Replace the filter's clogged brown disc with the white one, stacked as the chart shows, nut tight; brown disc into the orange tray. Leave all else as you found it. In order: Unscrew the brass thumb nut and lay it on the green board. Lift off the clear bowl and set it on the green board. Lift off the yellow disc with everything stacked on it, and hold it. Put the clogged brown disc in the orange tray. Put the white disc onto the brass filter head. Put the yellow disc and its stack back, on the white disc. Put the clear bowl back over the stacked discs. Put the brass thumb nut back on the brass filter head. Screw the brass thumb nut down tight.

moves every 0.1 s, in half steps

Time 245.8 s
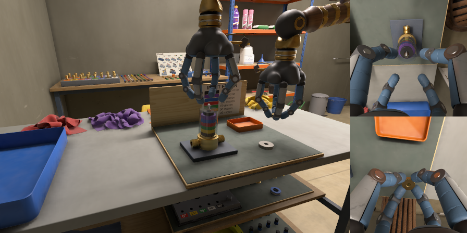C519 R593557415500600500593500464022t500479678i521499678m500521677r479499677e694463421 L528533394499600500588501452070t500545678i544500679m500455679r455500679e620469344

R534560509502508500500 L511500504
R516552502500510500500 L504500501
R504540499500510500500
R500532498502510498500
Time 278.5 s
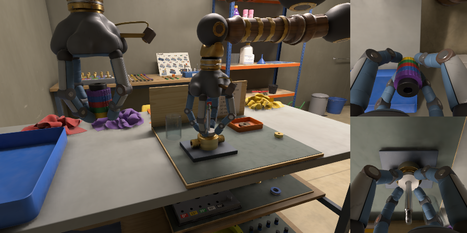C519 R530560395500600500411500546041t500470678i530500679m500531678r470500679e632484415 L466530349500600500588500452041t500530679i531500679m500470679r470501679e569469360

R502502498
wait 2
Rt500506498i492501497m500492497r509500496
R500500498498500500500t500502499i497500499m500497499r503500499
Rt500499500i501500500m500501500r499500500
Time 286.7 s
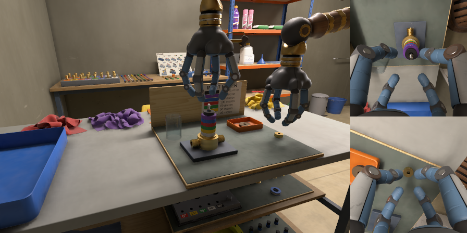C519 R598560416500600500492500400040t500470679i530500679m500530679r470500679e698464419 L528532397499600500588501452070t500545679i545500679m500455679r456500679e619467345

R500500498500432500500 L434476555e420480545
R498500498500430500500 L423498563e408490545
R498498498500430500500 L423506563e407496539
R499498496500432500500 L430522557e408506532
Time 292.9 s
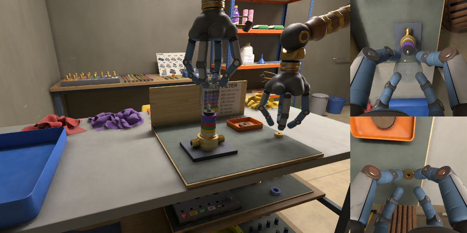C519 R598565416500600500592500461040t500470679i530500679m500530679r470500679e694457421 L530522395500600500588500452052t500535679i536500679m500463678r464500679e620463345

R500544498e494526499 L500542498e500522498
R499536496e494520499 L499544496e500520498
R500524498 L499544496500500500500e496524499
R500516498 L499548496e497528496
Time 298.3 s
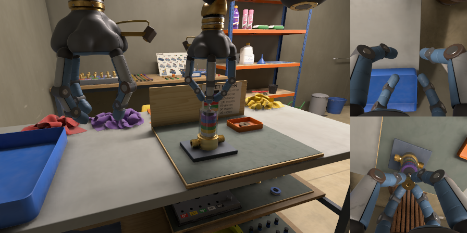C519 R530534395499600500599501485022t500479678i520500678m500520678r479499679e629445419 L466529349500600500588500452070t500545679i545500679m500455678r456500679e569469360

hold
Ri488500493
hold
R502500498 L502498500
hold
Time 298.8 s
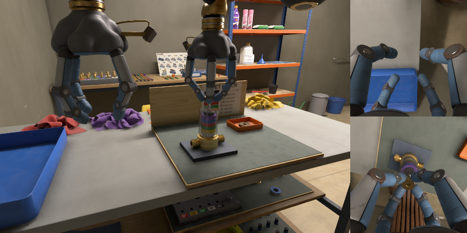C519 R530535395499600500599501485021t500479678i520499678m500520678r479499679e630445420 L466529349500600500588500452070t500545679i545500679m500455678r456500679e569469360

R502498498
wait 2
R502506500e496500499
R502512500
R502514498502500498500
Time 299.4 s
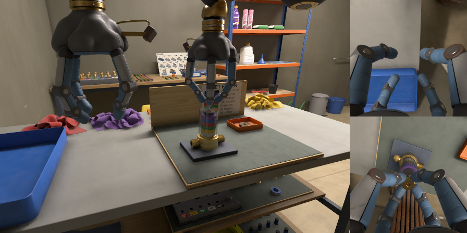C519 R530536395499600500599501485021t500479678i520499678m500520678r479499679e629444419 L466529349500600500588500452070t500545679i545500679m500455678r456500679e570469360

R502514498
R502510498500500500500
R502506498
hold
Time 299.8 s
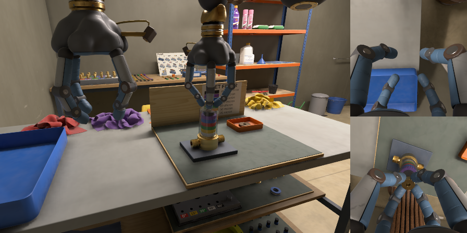C519 R530539396500600500599500485021t500479678i520499678m500520678r479499679e629446419 L466529349500600500588500452070t500545679i545500679m500455678r456500679e570469360

hold
hold
R502498498500506500500i489500495m499488494r513500493
R502498498500516500500
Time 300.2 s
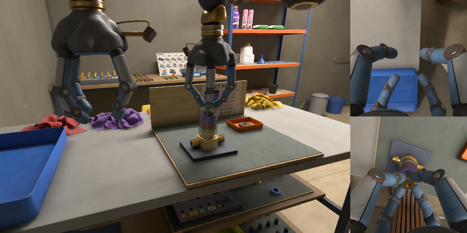C519 R530539396500600500599500483021t500479678i521499678m501520678r479499678e629446419 L466529349500600500588500452070t500545679i545500679m500455678r456500679e570469360

R502496498500532500500t500508496i490500496m499489495r512500494
R502498498500548500500i490501495e496502499
R502498498500568500500m499490494r511499494
R502498498500586500500e491498497
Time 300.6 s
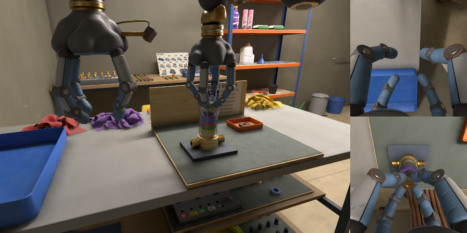C519 R530539395500600500590500456022t500479678i521499678m501520678r479500678e629446419 L466529349500600500588500452070t500545679i545500679m500455678r456500679e570469360

R502498498500592500500
R502498498500592500500e496500499
R502498498500592500500
R502498498500592500500e491500497
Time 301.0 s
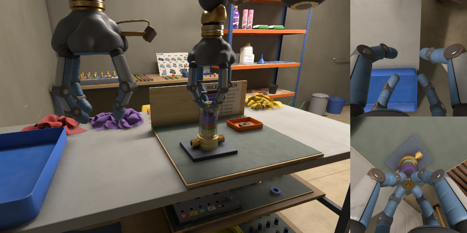C519 R530539395500600500532500405022t500479678i520499678m501520678r479499678e629445419 L466529349500600500588500452070t500545679i545500679m500455678r456500679e570469360

R502498498500592500500
R502498498500592498500e491500497
R502498498500592498500t500507496i491500495m499490495
R502498498500592500500e496502499
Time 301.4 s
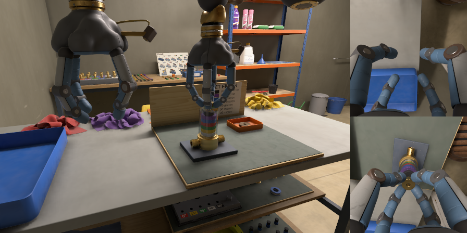C519 R530539395500600500462500407022t500479678i520499678m500521678r479500678e628445419 L466529349500600500588500452070t500545679i545500679m500455678r456500679e570468360

R504498497500592500500
R504498497500592500500e496500499
R502498498500594500500
R502498498500594500500e496500499
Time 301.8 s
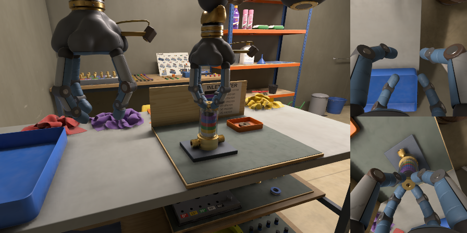C519 R530539395500600500411500455022t500479678i521500678m500521678r479500678e628444419 L466529349500600500588500452070t500545679i545500679m500455678r456500679e570468360

R502498498500592500500
R502498498500592500500e493494497
R504498497500592500500
R502496498500592500500
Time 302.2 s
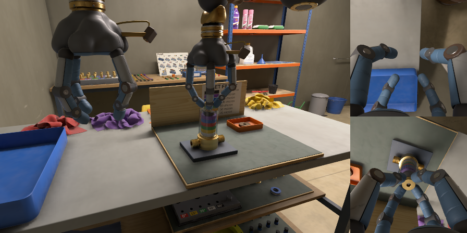C519 R530539395500600500403500525022t500479677i521500678m501521678r479500678e628442419 L466529349500600500588500452070t500545679i545500679m500455678r456500679e570469360

R502498498500592500500e496500499
R502498498500592500500
R504498497500592500500e496498499
R504498497500592500500
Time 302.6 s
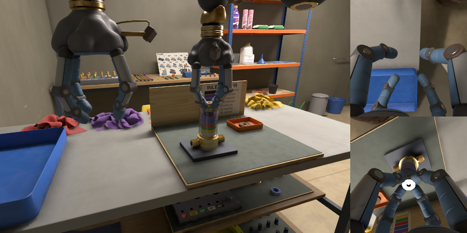C519 R530539396500600500443500582022t500479677i521499678m501521678r479500678e628441419 L466529349500600500588500452070t500545679i545500679m500455678r456500679e570469360

R502498498500592500500e498494498
R502498498500592500500
R502498498500592500500e498494498
R502498498500592500500
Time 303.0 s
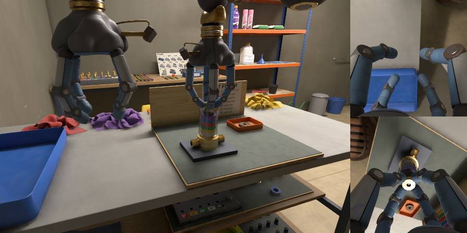C519 R530539396500600500510500599022t500479677i521499678m501521678r479500678e627439418 L466529349500600500588500452070t500545679i545500679m500455678r456500679e570469360

R504498497500592500500i491501496m498489495r510498495
R504498497500592500500e496498499
R502498498500574500500
R502498498500538500500
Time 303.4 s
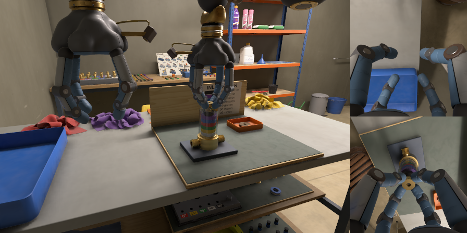C519 R530539396500600500569500573022t500479678i521499678m501521678r479500678e627438418 L466529349500600500588500452070t500545679i545500679m500455678r456500679e570469360

hold
hold
R502498498502494500500t500506497i492501496m498492496r508499496
R502498498502486500500t500502499i497500499m499497499r503500499
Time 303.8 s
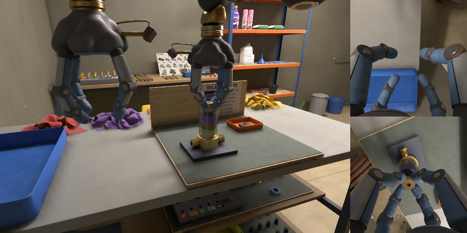C519 R530539396500600500571500570022t500479678i521499678m501520678r479499678e627438418 L466529349500600500588500452070t500545679i545500679m500455678r456500679e570469360

R502498498500468500500t500499500i501500500m500501500r499500500e500504500
R504498497500450500500t500499500
R504498497500430500500t500498500i502500500m501502500r498500500e498510500
R502498498500414500500t500498500i502499500m501502500r498500500
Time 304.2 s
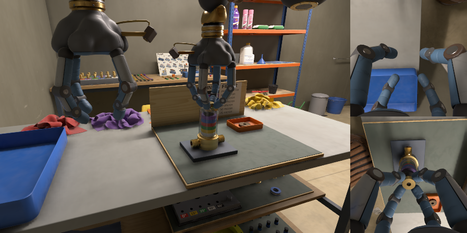C519 R530539396500600500540500592026t500476678i524500679m500522679r478499678e627439418 L466529349500600500588500452070t500545679i545500679m500455678r456500679e570469360

R500498498500408500500t500496500i504499500m501504500r496500500e498512500
R500500498500406500500i503499499
R500498498500406500500t500499500i503500499m500504500r496501500e498510500
R502498498500408500500t500499500i502500500m499503500
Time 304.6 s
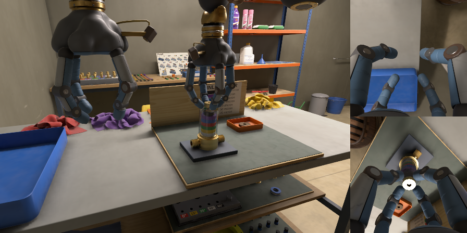C519 R530539396500600500470500595034t500473678i527499678m501526679r474499678e628441419 L466529349500600500588500452070t500545679i545500679m500455678r456500679e569469360

R500498498500408500500e494510499
R500500498500406500500r498500500
R502498498500406500500e494510499
R501498496500408500500t500499500i500501500
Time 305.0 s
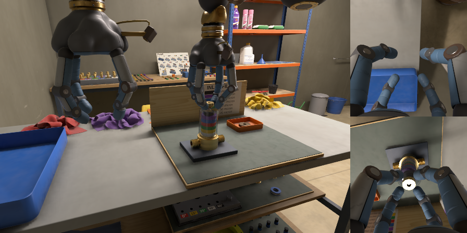C519 R530539396500600500419500559036t500472678i528499679m500528679r472500678e628442419 L466529349500600500588500452070t500545679i545500679m500455678r456500679e570469360

R499498496502408500500m500501500e494512499
R502500498502406500500e496506499
R502498498500406500500
R500498498500408500500e500508500
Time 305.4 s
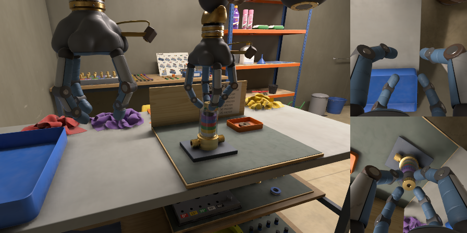C519 R530539395500600500402500482038t500471678i528500679m500529679r471500678e628443419 L466529349500600500588500452070t500545679i545500679m500455678r456500679e570469360

R500498498500408500500
R502498498502406500500e494510499
R502498498502406500500
R502498498500408500500e496504499
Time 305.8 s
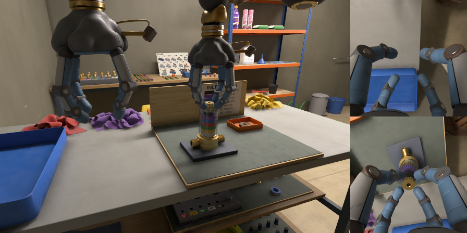C519 R530539396500600500438500422038t500471678i528500679m500529679r471500678e629444419 L466529349500600500588500452070t500545679i545500679m500455678r456500679e570468360

R502500498500408500500
R500498498500406500500e496506499
R500498498500406500500
R502498498502408500500e494510499
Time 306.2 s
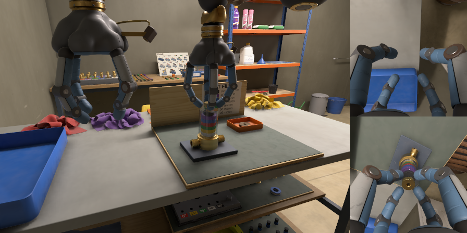C519 R530539395500600500505500400038t500471678i528500679m500529679r471500678e629445419 L466529349500600500588500452070t500545679i545500679m500455678r456500679e569469360

R502498498502408500500e496504499
R501500496500408500500
R502500498500406500500e500508500
R500496500500406500500
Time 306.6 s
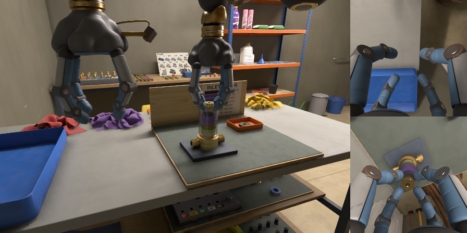C519 R530539395500600500563500422038t500471678i528500679m500529679r471500678e629446419 L466529349500600500588500452070t500545679i545500679m500455678r456500679e569469360

R500498498500408500500e496504499
R501500496500408500500
R501498496500424500500
R502498498500462500500
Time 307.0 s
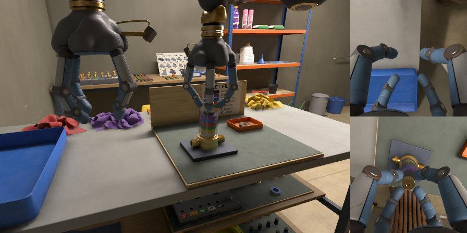C519 R530539395500600500599500487038t500471678i528500679m500529679r471500678e629447419 L466529349500600500588500452070t500545679i545500679m500455678r456500679e569469360

Re496496499
hold
R500498498
R499500496500504500500t500504500i496500500m500495500r504500500
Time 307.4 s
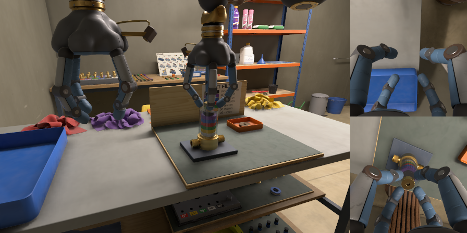C519 R530539396500600500600500491038t500471678i528500679m500529679r471500678e629446419 L466529349500600500588500452070t500545679i545500679m500455678r456500679e570469360

R497498496500508500500t500509500i490500500m500490500r510500500
R497496496500520500500t500511500i488500500m500488500r511500500
R498496498500538502500t500501500i498500499m500498499r502500499
R500498498500558502500t500501498i495500496m499495496r503500497e500502500
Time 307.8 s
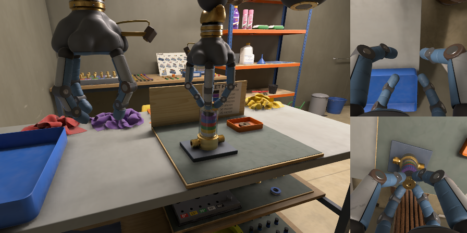C519 R529539395500600500597500474025t500478679i523500680m501523680r478500680e628446419 L466529349500600500588500452070t500545679i545500679m500455678r456500679e570469360

R500500498500578500500t500504496i491500493m499490493r507500494
R499498496500590500500i490500494m499489494r509500495e496504499
R499496496500592500500t500505497i490500495e496500499
R499496496500592500500e496500499
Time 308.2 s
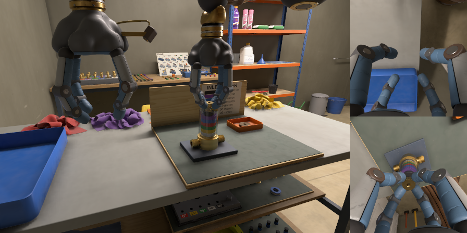C519 R530539396500600500561500421024t500478677i522500678m501522678r478500677e628446419 L466529349500600500588500452070t500545679i545500679m500455678r456500679e570469360

R499496496500594500500i490501495e498496498
R499496496500594500500
R499496496500592500500e496502499
R500496498500592500500
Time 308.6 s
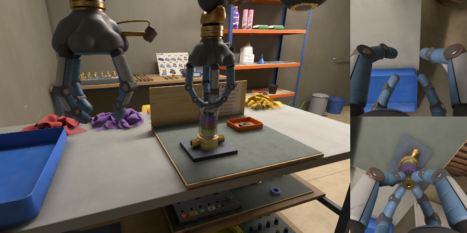C519 R529539395500600500494500400024t500478677i522500678m501522678r478500677e628445419 L466529349500600500588500452070t500545679i545500679m500455678r456500679e570469360

R499496496500594500500e496500499
R499496496500594500500
R499496496500594500500e498494498
R500496498500594500500
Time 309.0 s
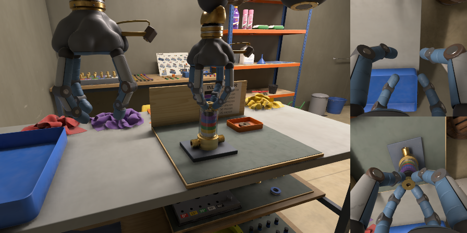C519 R529539395500600500429500430024t500478677i522499678m500521678r478499677e628444419 L466529349500600500588500452070t500545679i545500679m500455678r456500679e570469360

R499496496500592500500e496500499
R499496496500592500500
R499496496500594500500e496500499
R500496498500594500500e498492498
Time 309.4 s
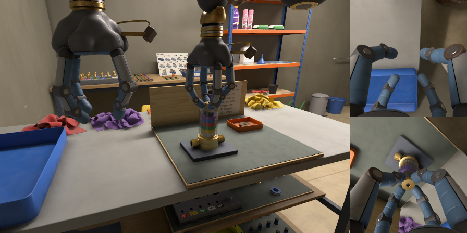C519 R529539395500600500401500485024t500478677i522499678m500521678r478499677e628443419 L466529349500600500588500452070t500545679i545500679m500455678r456500679e570469360

R500496498500594500500
R499496496500594500500e496502499
R499496496500592502500e496500499
R500496498500592502500e498494498
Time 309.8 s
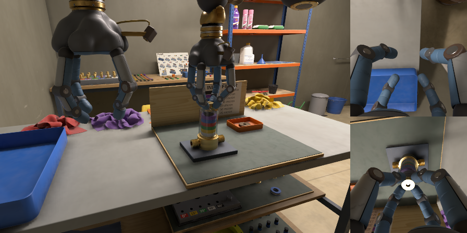C519 R529539395500600500421500561024t500478677i521500678m499521678r477499678e627442419 L466529349500600500588500452070t500545679i545500679m500455678r456500679e570469360

R500496498500594500500t500506497i492501496m501492496r509500496
R499496496500594500500e496500499
R499496496500594500500e496498499
R500496498500594502500e496498499
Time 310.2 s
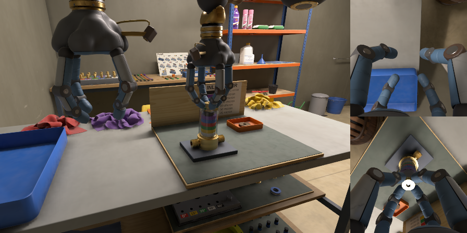C519 R529539395500600500481500598024t500478677i521500678m500522678r477499678e627440418 L466529349500600500588500452070t500545679i545500679m500455678r456500679e570468360

R500496498500592502500e498494498
R499496496500592500500
R499496496500594500500e498496498
R499496496500592500500i492500496m501490495
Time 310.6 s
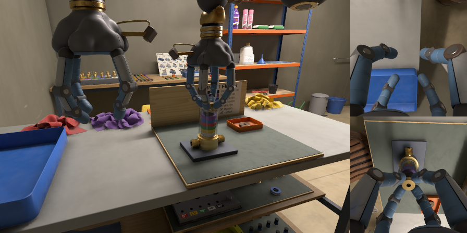C519 R529539395500600500551500586024t500479677i521501678m500522678r477499678e626439418 L466529349500600500588500452070t500545679i545500679m500455678r456500679e570469360

R501496496500560500500
R501496496500522502500r509500496
hold
R499496496500500500500i492499496
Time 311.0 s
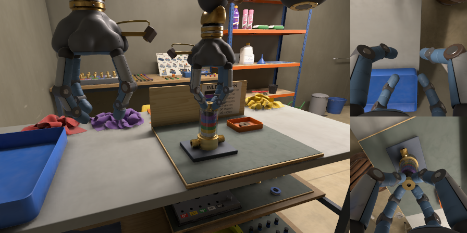C519 R529539395500600500573500569024t500479677i521501678m500522678r478499678e627438418 L466529349500600500588500452070t500545679i545500679m500455678r456500679e570469360

hold
Rt500504498i493499497m501491496r507500496
R500496498500494500500t500502499i497500498m500496498r503500498
R500496498500486500500t500499500i501500500m500501500r499500500e496500499
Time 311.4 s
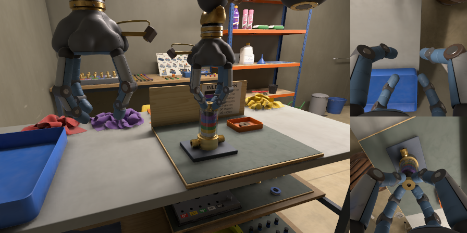C519 R529539395500600500572500569024t500479677i522500678m500522678r478500678e627439418 L466529349500600500588500452070t500545679i545500679m500455678r456500679e570469360

R499498496500472500500r499500500
R502498498500454500500t500498500i502500500m500501500r499500500
R502500498500434500500t500497500i503500500m500502500r498500500e498512500
R502500498500416500500i503500500m500502499
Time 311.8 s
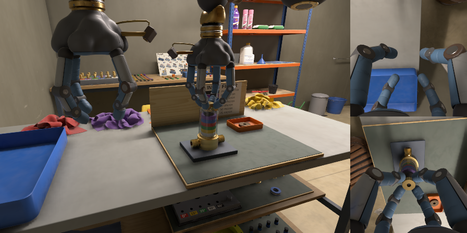C519 R529539395500600500544500590029t500476677i523500678m500525679r476500678e627439418 L466529349500600500588500452070t500545679i545500679m500455678r456500679e569469360

R502498498500408500500r498500500e498510500
R502498498500406500500
R500498498500406500500t500499500i502500500m500502500r498500500e498512500
R502500498500408500500t500498501i503500501m500502501
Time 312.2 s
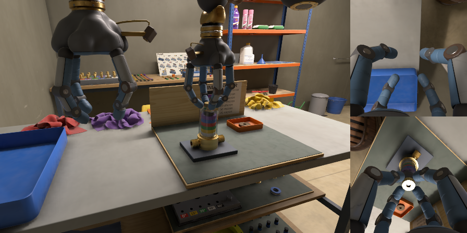C519 R529539395500600500474500596032t500475677i526500678m500527678r474500678e627441418 L466529349500600500588500452070t500545679i545500679m500455678r456500679e569469360

R502498500500408500500t500497502r498500501e498512500
R502498500500406500500
R500498498500406500500e496506499
R501500496500408500500t500499500m500501500
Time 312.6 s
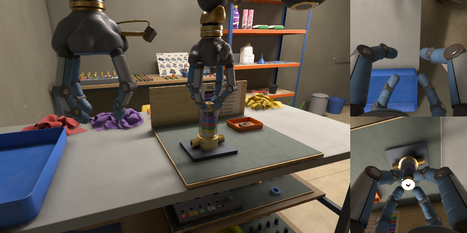C519 R529539395500600500417500555037t500472679i528500679m500528679r472500679e627442419 L466529349500600500588500452070t500545679i545500679m500455678r456500679e569469360

R499498496500408500500e498512500
R502498498500406500500
R500498498500406500500e496504499
R500500498502408500500
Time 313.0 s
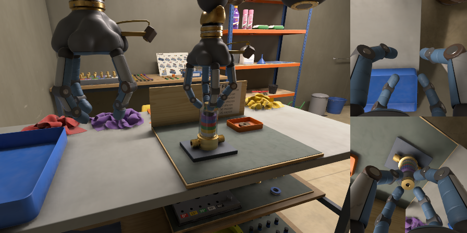C519 R529539395500600499401500486038t500471679i528500679m500529679r472500679e628443419 L466529349500600500588500452070t500545679i545500679m500455678r456500679e570469360

R500498498502408500500e500508500
R502498498500406500500
R502498500500406500500e500506500
R502498498500408500500
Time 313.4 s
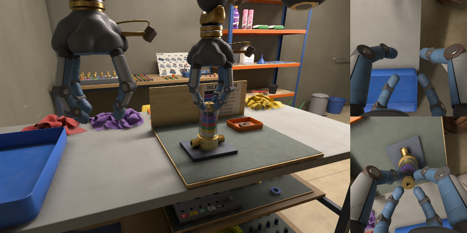C519 R529539395500600500435500424038t500471679i528500679m500529679r472500679e628444419 L466529349500600500588500452070t500545679i545500679m500455678r456500679e569469360

R501498496500408500500e500506500
R502498498500406500500
R500498498500406500500e500504500
R500500498500406500500
